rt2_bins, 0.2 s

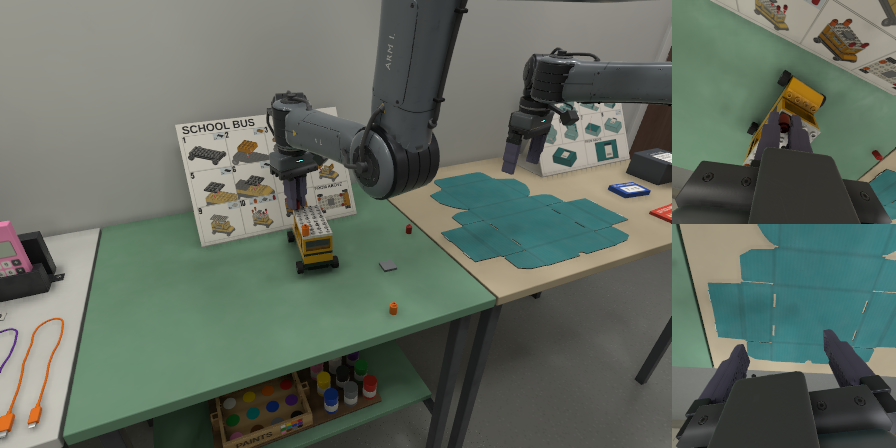R 170 -290 966, 0 0 -100, 0 -100 0, 94. L 426 189 905, 0 0 -100, 0 -100 0, 14. Base. Camera -282 600 1332, 69 -51 -51, -60 -80 0

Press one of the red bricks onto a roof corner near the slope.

0 128 128 128 128 128 128 0 128 128 128 128 128 128 235 128 128 128
